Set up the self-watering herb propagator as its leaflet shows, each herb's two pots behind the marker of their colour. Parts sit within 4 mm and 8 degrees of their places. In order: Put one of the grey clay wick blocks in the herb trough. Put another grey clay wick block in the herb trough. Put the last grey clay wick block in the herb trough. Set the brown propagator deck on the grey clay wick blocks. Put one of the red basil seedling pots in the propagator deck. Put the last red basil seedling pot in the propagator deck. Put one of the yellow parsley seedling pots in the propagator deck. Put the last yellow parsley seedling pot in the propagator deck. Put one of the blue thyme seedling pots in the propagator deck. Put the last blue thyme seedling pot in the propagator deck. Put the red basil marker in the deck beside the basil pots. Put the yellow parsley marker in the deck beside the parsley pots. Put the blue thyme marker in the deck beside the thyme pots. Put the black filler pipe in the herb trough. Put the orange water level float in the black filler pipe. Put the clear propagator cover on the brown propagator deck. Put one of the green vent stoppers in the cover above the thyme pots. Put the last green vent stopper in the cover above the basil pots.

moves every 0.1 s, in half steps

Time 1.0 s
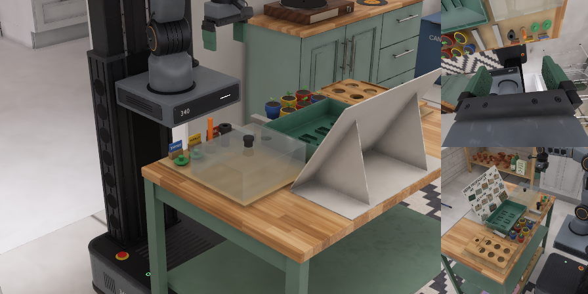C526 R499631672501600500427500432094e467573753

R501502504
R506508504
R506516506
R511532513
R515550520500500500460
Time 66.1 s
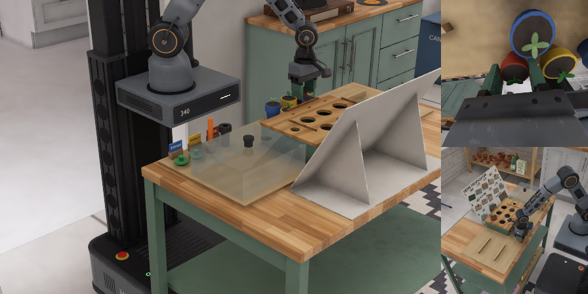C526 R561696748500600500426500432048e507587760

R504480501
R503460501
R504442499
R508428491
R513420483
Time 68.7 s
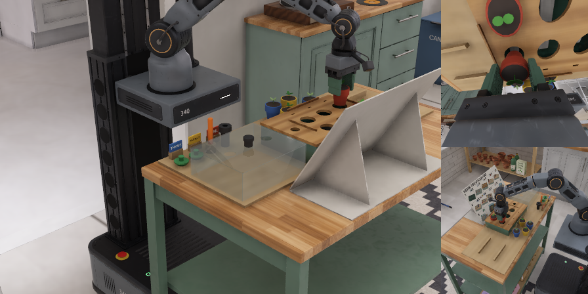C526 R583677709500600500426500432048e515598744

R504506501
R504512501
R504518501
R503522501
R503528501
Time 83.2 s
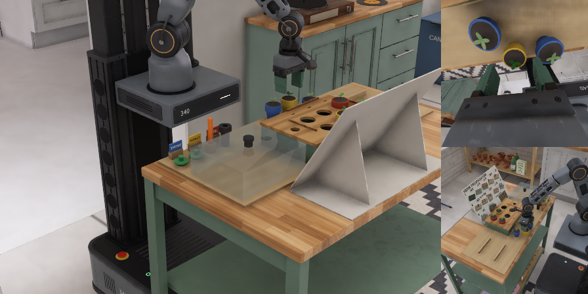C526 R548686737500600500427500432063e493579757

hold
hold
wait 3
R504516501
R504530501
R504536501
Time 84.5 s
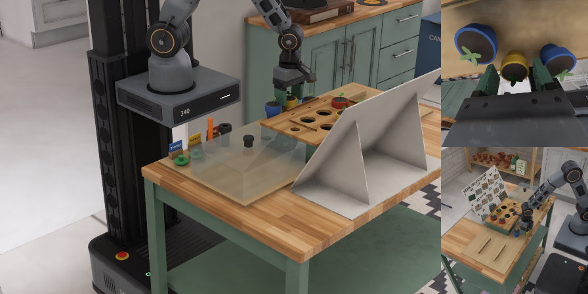C526 R548696736500600500427500432063e499583755

R503508501
hold
R503504501
hold
hold
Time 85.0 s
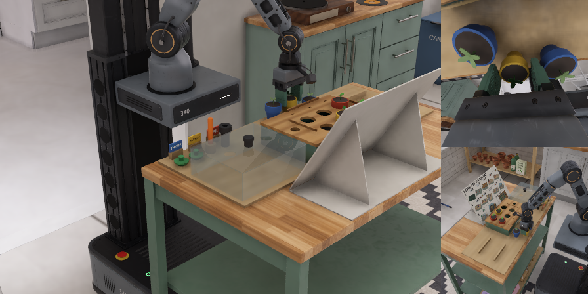C526 R548696736500600500427500432056e500583755

R503502501500500500460
R503502501500500500460
R503502501501500502490
R504502501501500502490
R504502501500500500490
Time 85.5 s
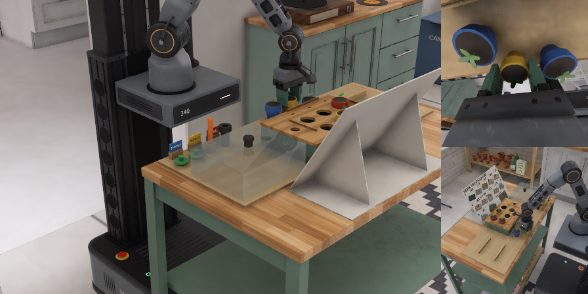C526 R549696736500600501427500432048e500583755

hold
hold
R503492501
R503478501
R504456499
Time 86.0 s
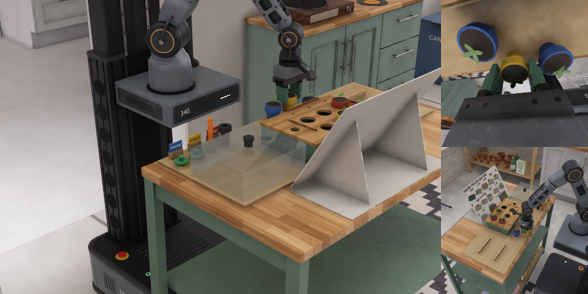C526 R548693736500600500427500432048e498582756

R506438494
R515428480
R525430462
R537448441
R546466423
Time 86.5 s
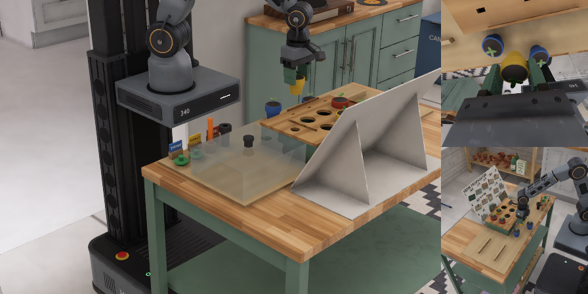C526 R554675726500600501427501432048e492579755

R551486413
R554500410
R551508413
R547510419
R540512432
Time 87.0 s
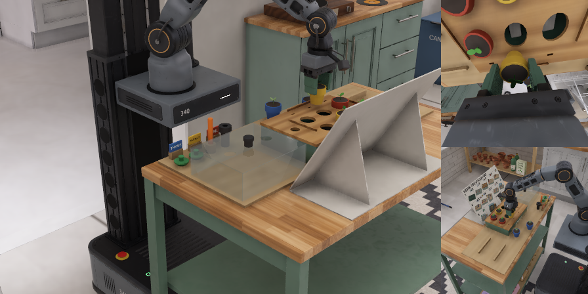C526 R566675703500600501427501432048e503588744

R533512447
R521512468
R512512485
R507508496
hold
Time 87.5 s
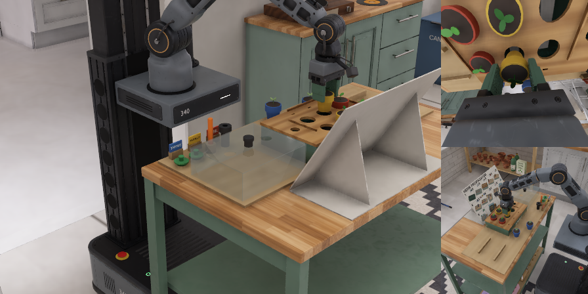C526 R570677697500600500427501432048e507593739

hold
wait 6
R503508501
R503514501
R503518501
R503520501
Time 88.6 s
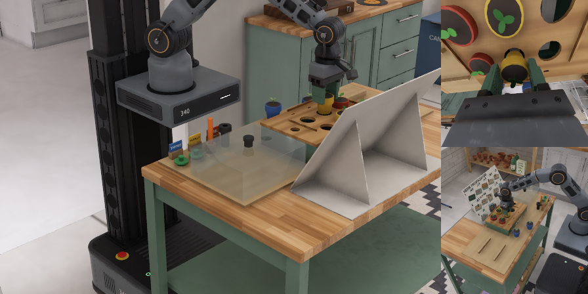C526 R570679697500600500427501432048e508594739

R503526501
R504532501
R504530499
R502524499
R503516501
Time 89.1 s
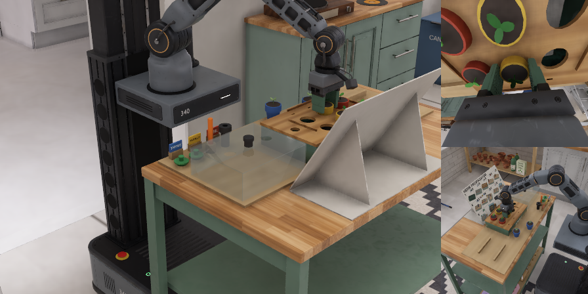C526 R570686697500600500427500432048e510596738

R503510501
R503506501
hold
hold
R503504501500500500512
hold
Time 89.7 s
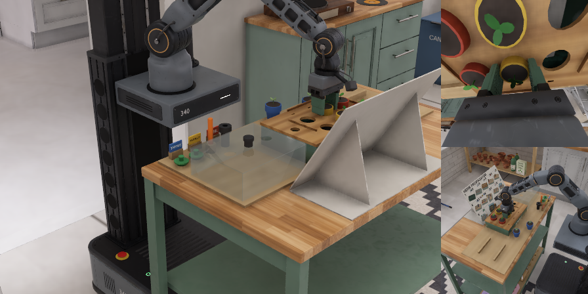C526 R570687697501600500427501432049e510597738

hold
hold
hold
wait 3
R503494501
R503482501
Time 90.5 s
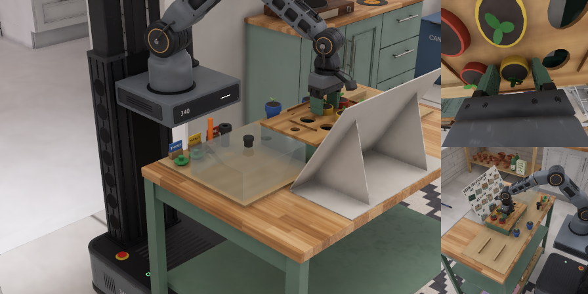C526 R570686697501600500427501432060e510596738

R503466501
R501454504
R501458515
R499470530500500500506
R494492553
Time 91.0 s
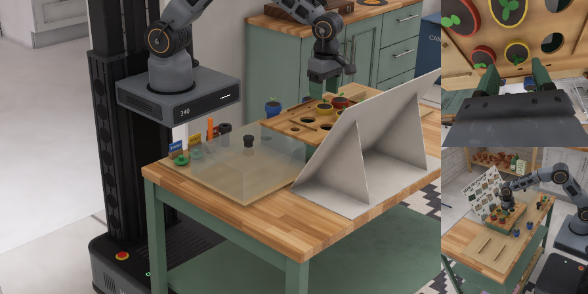C526 R569676701501600500427501432061e506592741

R493506572
R491520585
R491530592501500502500
R489534588
R491530579
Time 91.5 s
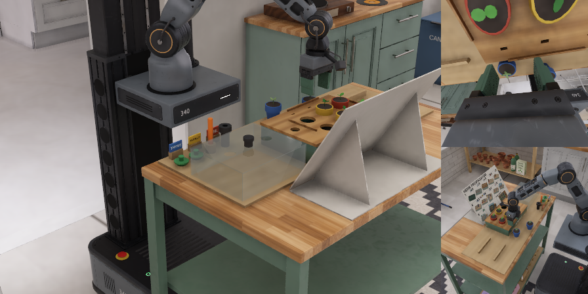C526 R566682724500600500427500432066e504587750

R492526564
R496520550
R499514534
R501510521
R501506510
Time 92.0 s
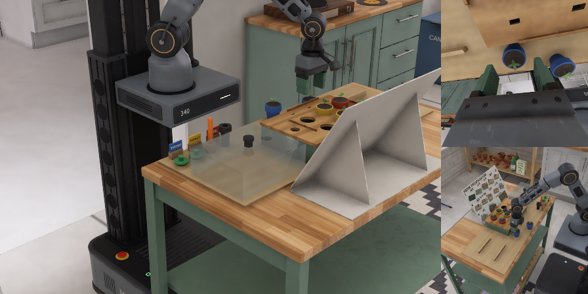C526 R565686733500600500427500432066e504586755

hold
hold
hold
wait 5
R503516501
R503530501
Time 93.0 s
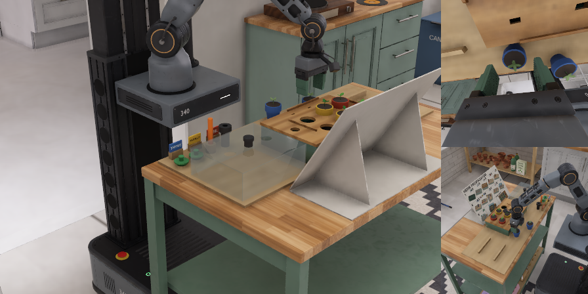C526 R564688734500600501427501432066e504586755

R503536501
R503534501
R503530501
R504526501500500500460
R502520499500500500460
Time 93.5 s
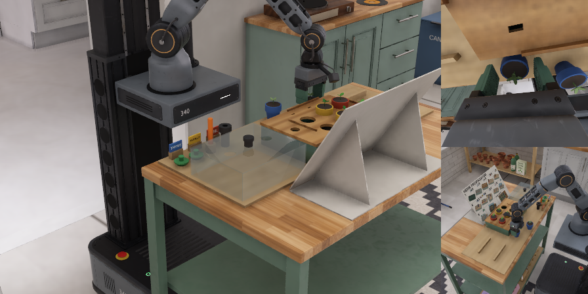C526 R564695734500600501427500432066e508589754

R502514499500500500460
R503508501
R504506501500500500460
R504504501500500500460
R503504501500500500490
R503504501500500500490
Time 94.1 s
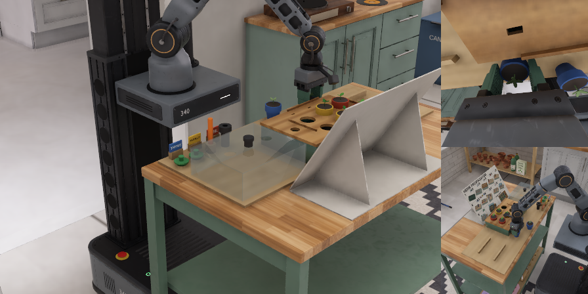C526 R564696734501600501427501432048e509590753

R503504501500500500490
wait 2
R503494501
R503480501
R504458499
R503438497
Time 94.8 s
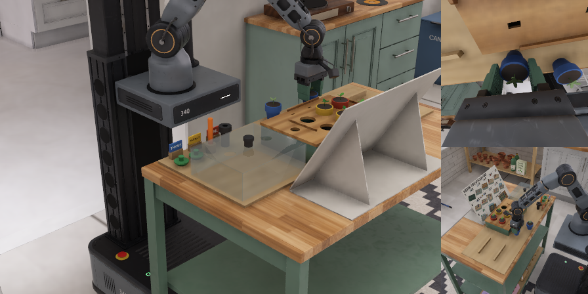C526 R564689733501600501427501432048e506588754

R505420490
R506410479
R507416464
R506430449
R509452432
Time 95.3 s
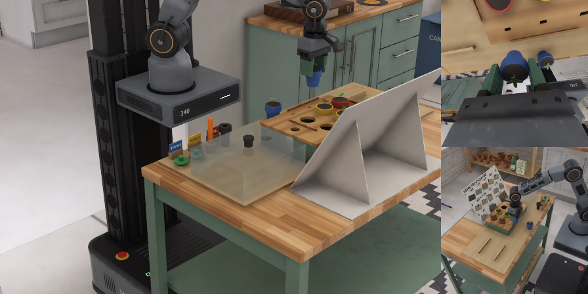C526 R565669726501600501427501432048e498582754

R510472416
R511492408
R511502401
R512506397498500501500
R512506397
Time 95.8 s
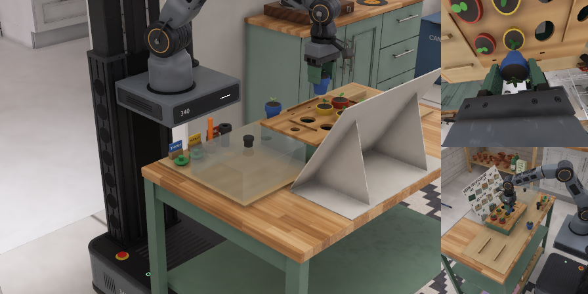C526 R567666698500600501427501432048e502588743

R511506399
R511510399
R509522408
R509534421
R507542447
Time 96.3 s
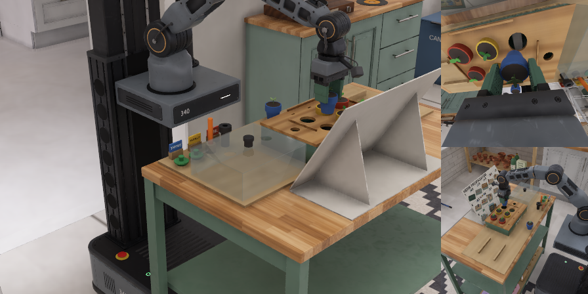C526 R569671674500600501427501432048e508600730

R506546468
R504538488
R503526497
R503512501
hold
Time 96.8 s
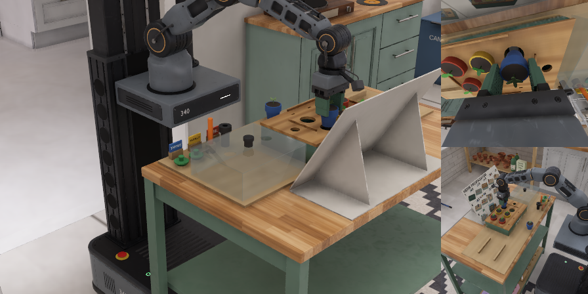C526 R569677671500600500427500432048e510604726

hold
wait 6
R503506501
R503512501
R503518501
R503520501
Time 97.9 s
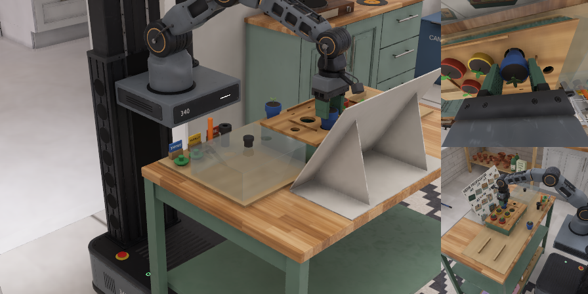C526 R569680671500600500427500432048e510605726

R503526501
R503532501
R503530501
R502524499
R502516499
